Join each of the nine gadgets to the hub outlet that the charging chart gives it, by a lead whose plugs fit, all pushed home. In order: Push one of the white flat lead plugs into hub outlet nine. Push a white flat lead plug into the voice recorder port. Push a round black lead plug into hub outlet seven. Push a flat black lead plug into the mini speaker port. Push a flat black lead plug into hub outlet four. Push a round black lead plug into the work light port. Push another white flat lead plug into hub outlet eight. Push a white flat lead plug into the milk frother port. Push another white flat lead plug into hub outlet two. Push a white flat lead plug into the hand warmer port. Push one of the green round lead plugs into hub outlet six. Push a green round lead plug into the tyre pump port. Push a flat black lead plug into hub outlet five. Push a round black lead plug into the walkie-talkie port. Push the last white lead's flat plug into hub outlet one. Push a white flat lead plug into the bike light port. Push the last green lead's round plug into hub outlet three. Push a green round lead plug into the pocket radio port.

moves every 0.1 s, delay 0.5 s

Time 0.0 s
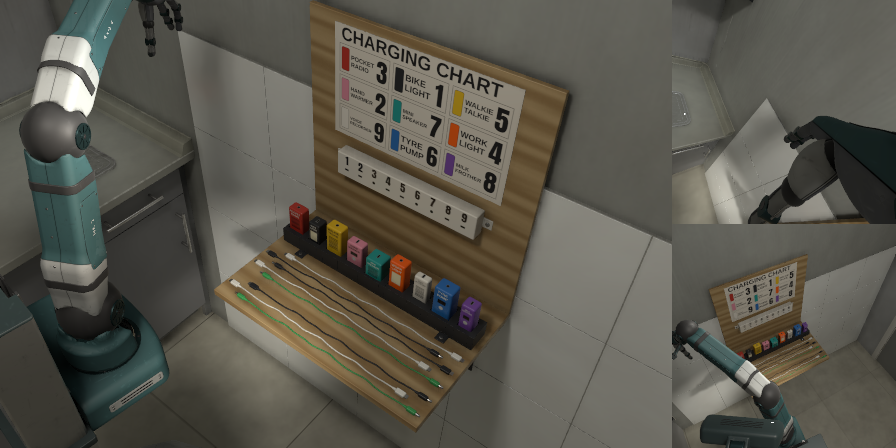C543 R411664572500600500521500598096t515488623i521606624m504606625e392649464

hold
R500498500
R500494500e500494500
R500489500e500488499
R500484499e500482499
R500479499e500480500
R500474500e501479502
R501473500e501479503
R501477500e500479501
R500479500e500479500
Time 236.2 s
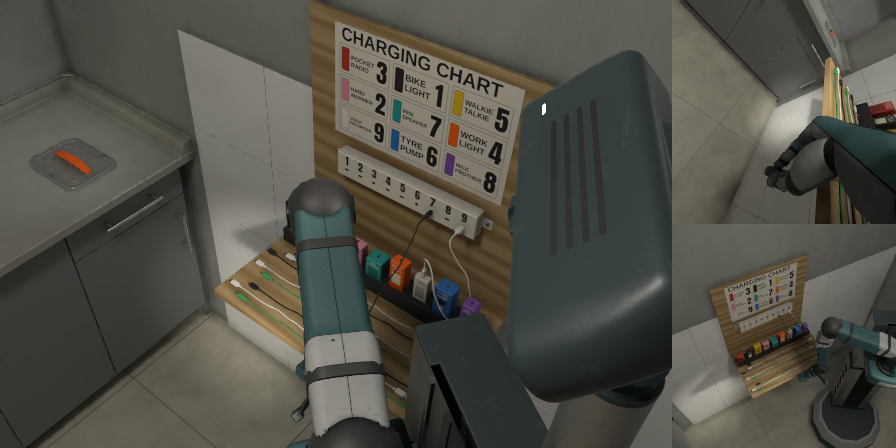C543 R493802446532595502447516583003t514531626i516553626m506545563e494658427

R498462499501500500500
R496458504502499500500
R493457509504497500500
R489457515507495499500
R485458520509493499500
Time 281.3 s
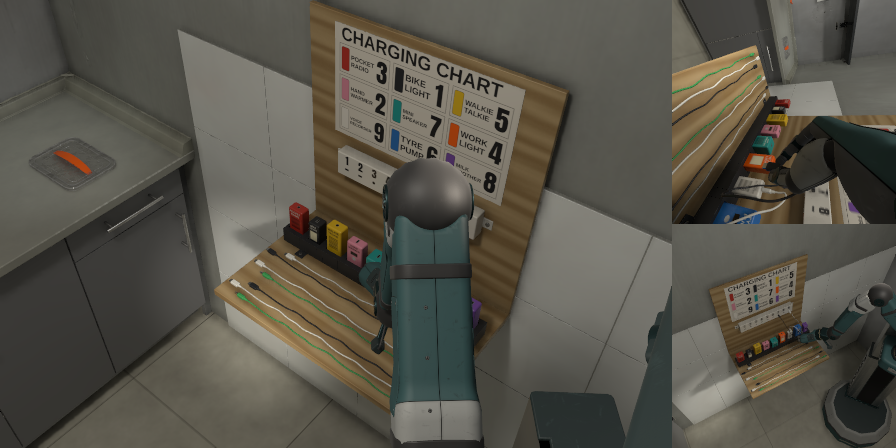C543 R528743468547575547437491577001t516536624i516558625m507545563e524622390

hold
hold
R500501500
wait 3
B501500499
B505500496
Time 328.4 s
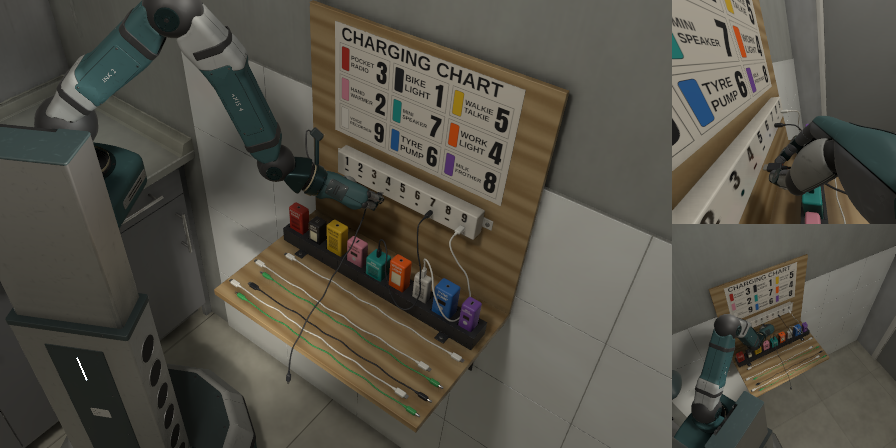C543 R521733524559562552566500425001t515536624i517558626m507545563e432624519

R502501502502501498500t503513496
R504502504505502497500i501485494
R505503505506502497500
R504503504505502497500t502514495
R503502503503501498500i502486495
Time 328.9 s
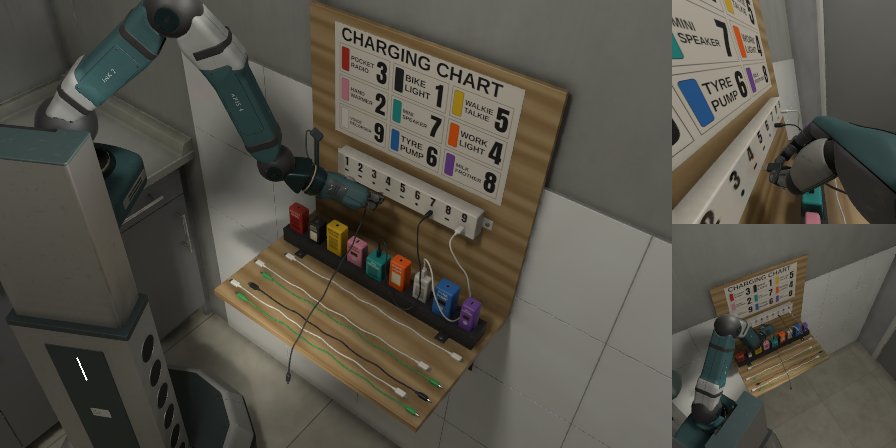C543 R521733524559562552566500425001t515536624i517557626m507545563e432624519

R502500503
R502500503501500499500
R502500502
R501500501500500500500
hold
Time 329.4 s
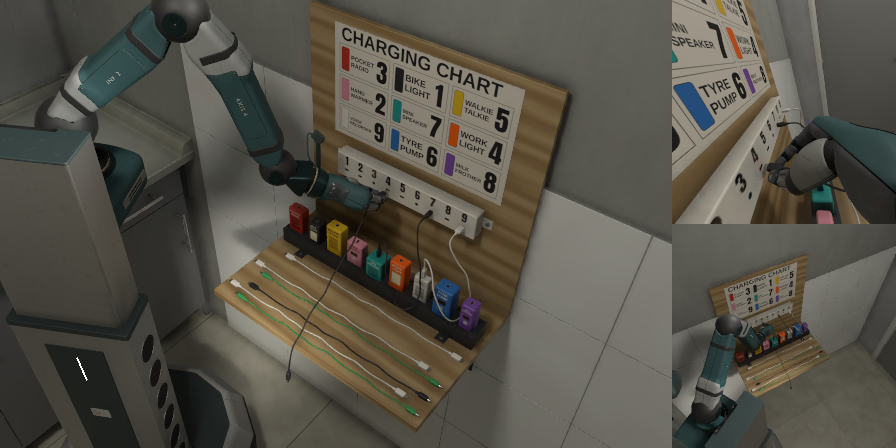C543 R523734526563555555564503423001t516535624i516557625m507545563e434626519

hold
hold
hold
R499500499
R498500498
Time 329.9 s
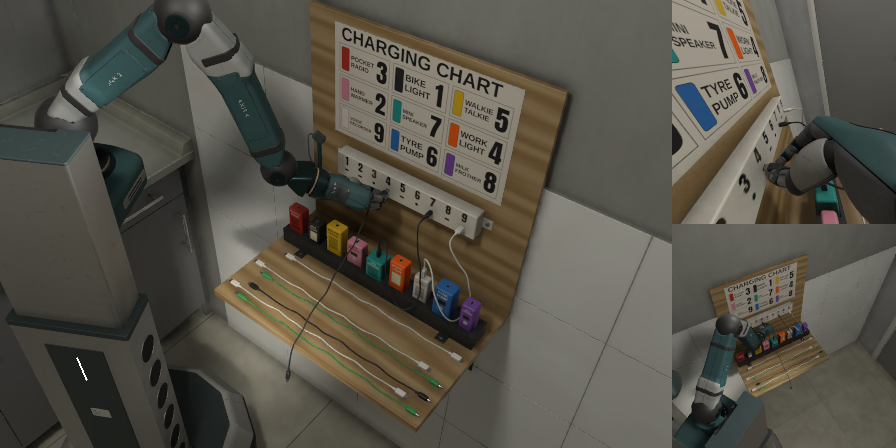C543 R524734527563554555564503423001t515536624i516557626m507545563e435627520

hold
hold
hold
hold
R500498500496498502500
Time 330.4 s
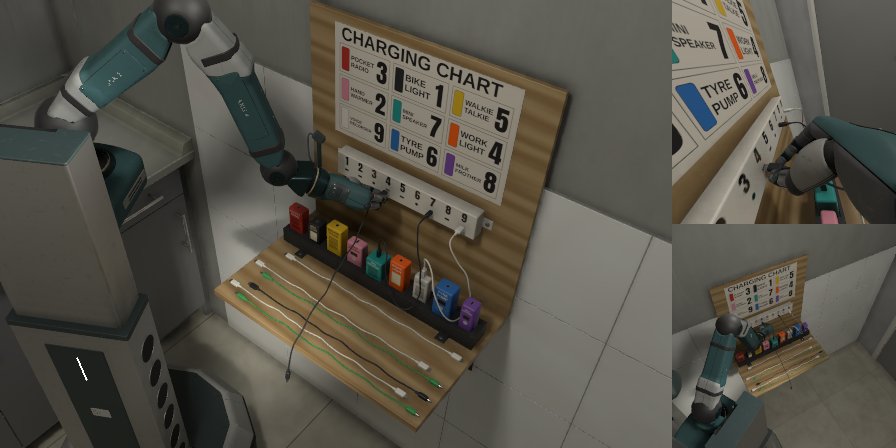C543 R523734527563554555564503423001t515536624i516557626m507545563e435627520

R500496500493496504500
R501497501495497503500
R502499502
R502500502
R502499502
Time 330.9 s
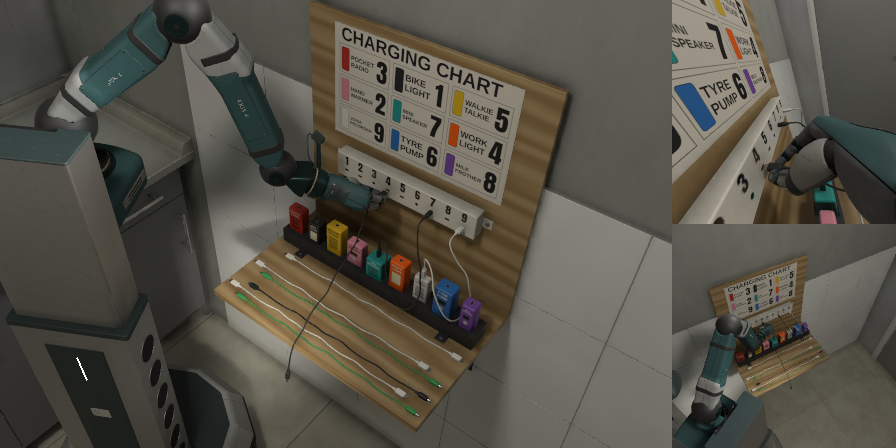C543 R523734526563555555564503423001t516536624i516557626m507545563e435627519

hold
hold
hold
hold
hold
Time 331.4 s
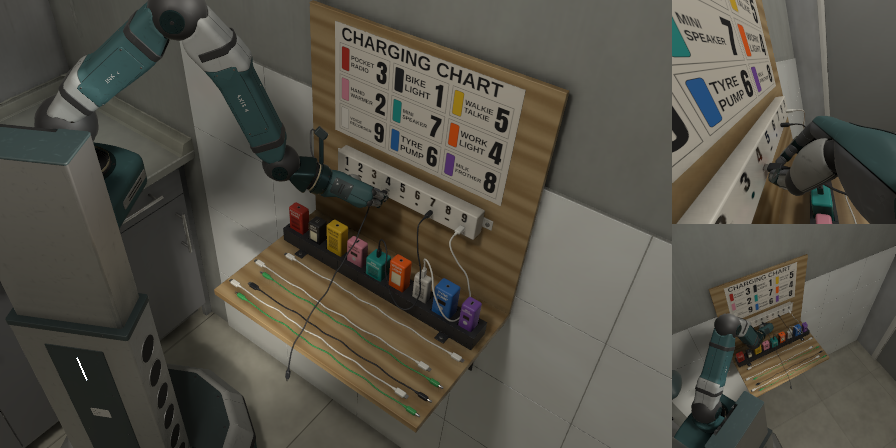C543 R524734527559560554567501426001t515536624i516558626m507545563e433625520

R501500501t504520493i504479491
R501500502t504522492i504477490
Rt504522491
R502500503500500500500i504476489
hold
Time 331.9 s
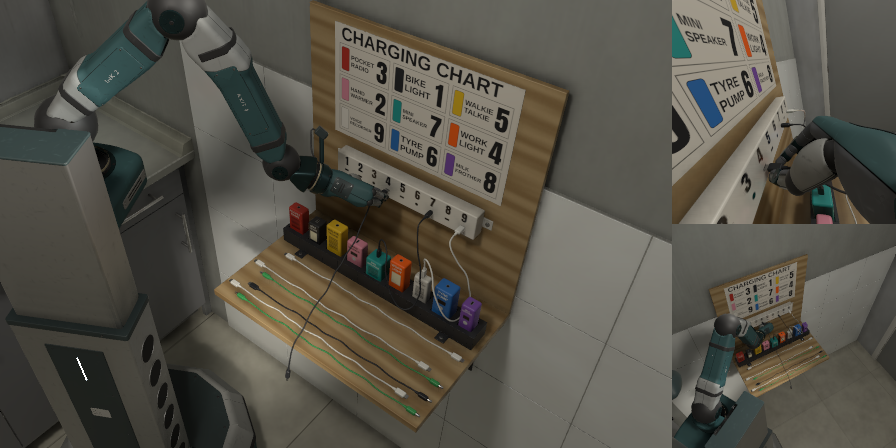C543 R524733527559560554567501426001t515536624i516558626m507545563e433625520

R502500504
hold
hold
hold
R502500504t505526489i505472486
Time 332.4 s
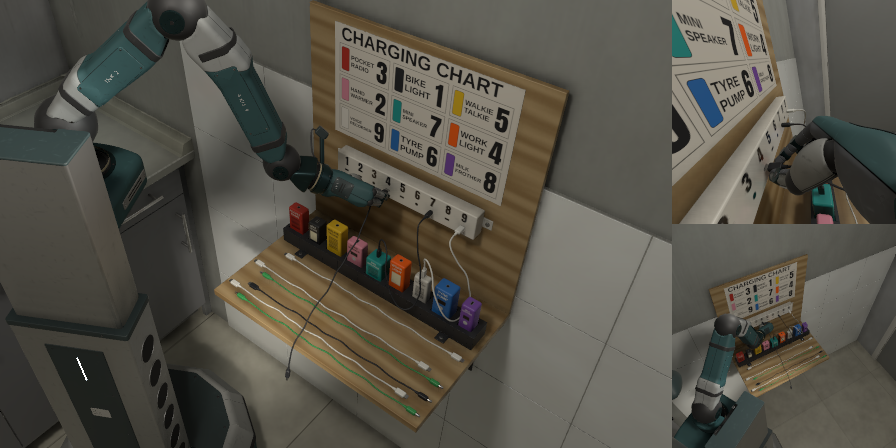C543 R524733527559560554567501426000t515537624i517558626m507545563e433625520

R503500505500499500500t506527488i506471485
hold
R504500505
hold
hold
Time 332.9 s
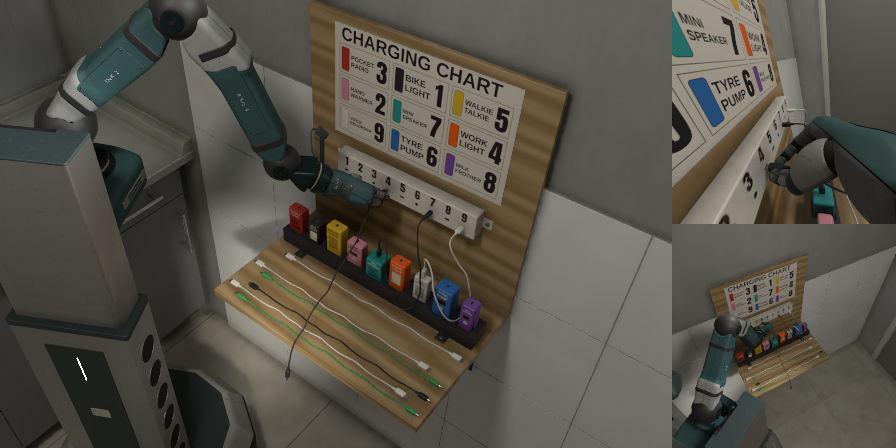C543 R524733528559560554567501426000t515537624i516558626m507545563e433625520

hold
R504501504t507532484i508465481
R505501505t507534483i508464479
R506501505
R506500506i508463479
Rt509534482
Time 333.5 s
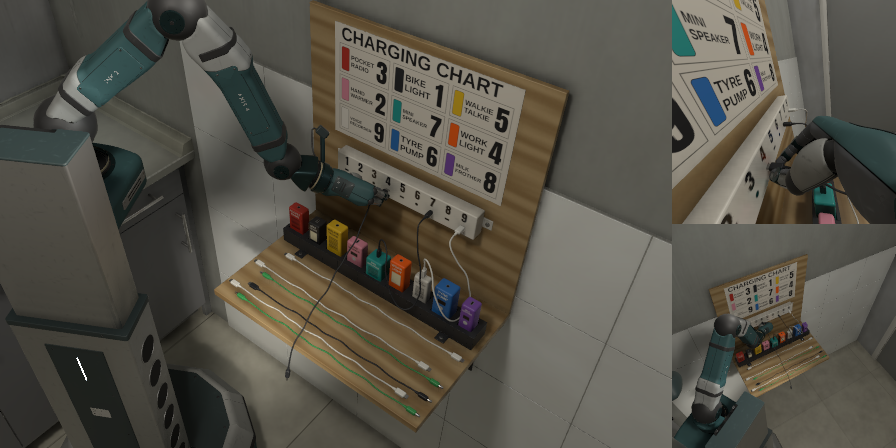C543 R524734528558560554567501426000t515537624i516558626m507545563e433625520

hold
hold
hold
hold
R502500502
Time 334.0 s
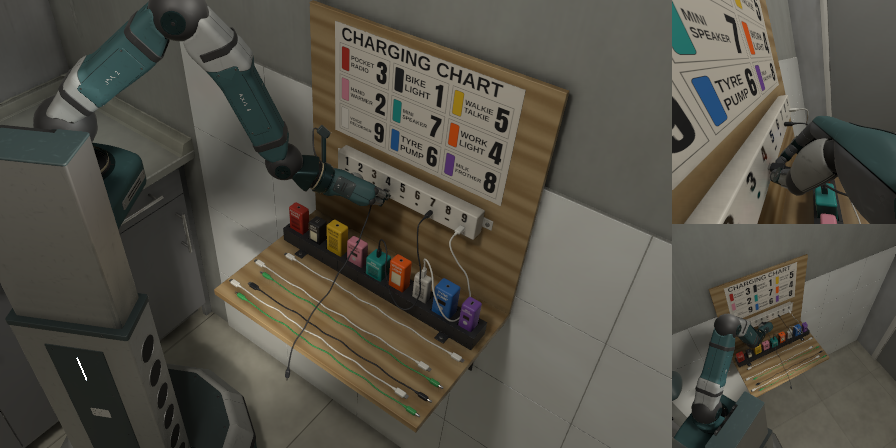C543 R525734529558560555568501426000t514537624i516557626m507545563e434626521

R502500501
R502500499
R502500498
hold
hold
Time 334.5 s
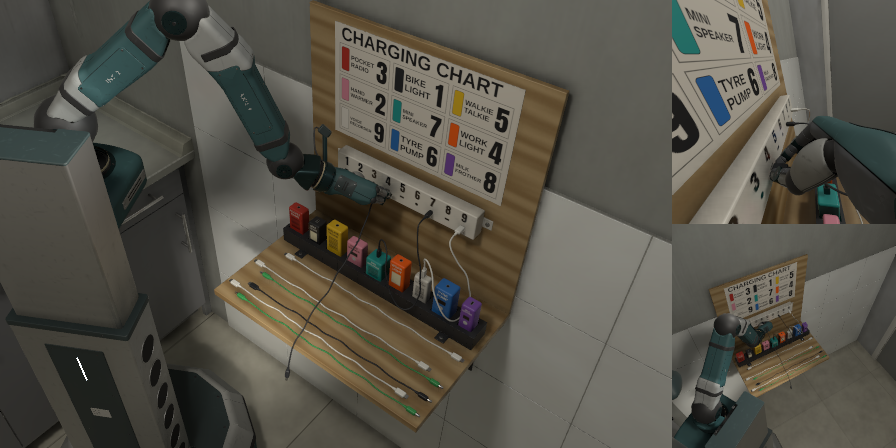C543 R525734529558560555568501427000t515538623i516558626m507545563e434626521

Rt504519493i504480492
Rt500501500i500501500
Rt500498500i498502500
R502499501500500499500t499496500i494504500
Rt501495499i498505499m500499503
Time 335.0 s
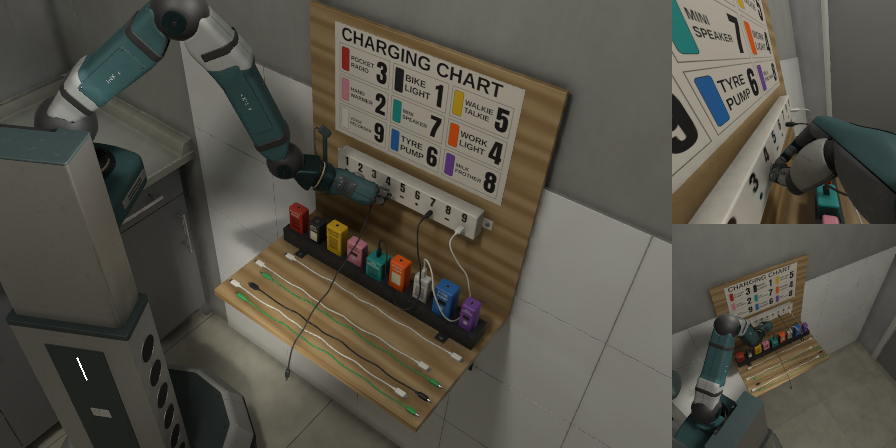C543 R525734529558560554568501426000t516537624i516557626m507545563e434626521

Rt501495500i498504499m500499505
Rt502495500i499502499m500497506
Rt501496501m500500506
Rm500500505
hold
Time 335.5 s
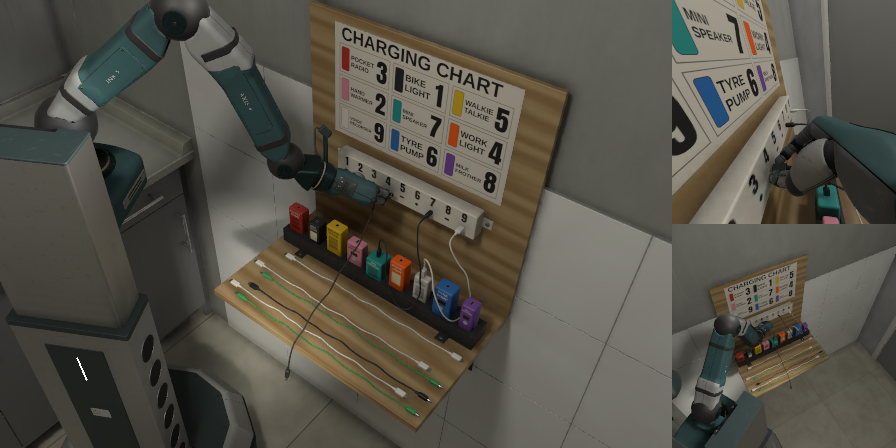C543 R526733529559560554568501426003t514534624i517560626m507545563e434626520

R499500499t502498501m499500502
R496500496500501500500m499500502
R494500494t502499501
R492499493499501500500t500501500m500501502
R493498493t499502500m500501501
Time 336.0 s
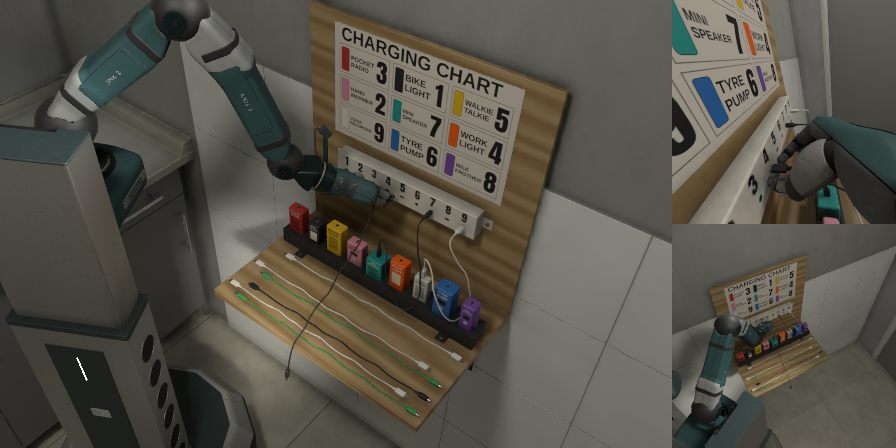C543 R526734529559560554568501426008t514530624i515563625m507543571e434626520

R493499493499501500500
R494500494
hold
hold
hold
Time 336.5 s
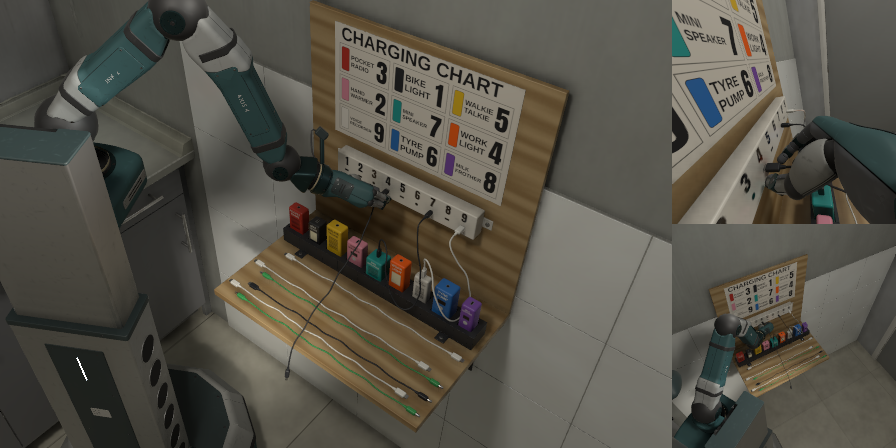C543 R524733526559560553567500426010t516528625i515563625m506543574e433625520

hold
hold
R501500500t500506500i500497501
R502500500
Rt500506500i500495500
Rt500502499i500497499
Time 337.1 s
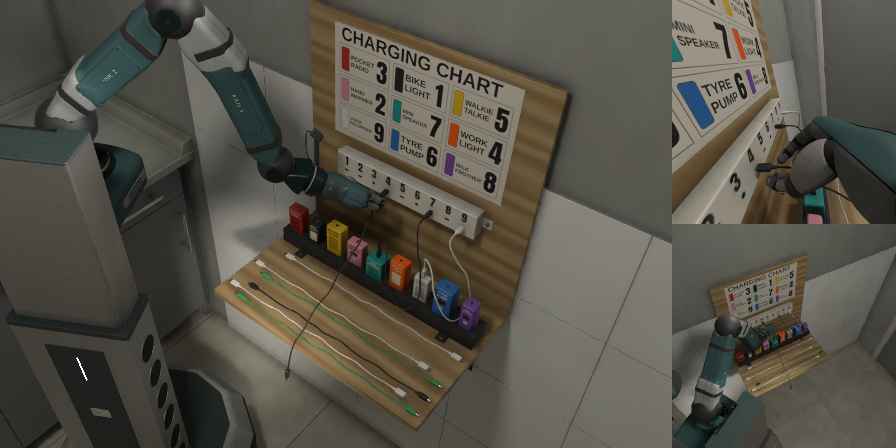C543 R521733524560561552566499425009t515530625i515563625m506544574e432624519

Rt501509497i502489497m500500499
Rt499502500i500497500m501500500
Rt500508497i501492497m500500499
R501499501t501519492i503483492m500500497
Rt502524489i504478489
R502500501t502521491i504480491m500500497
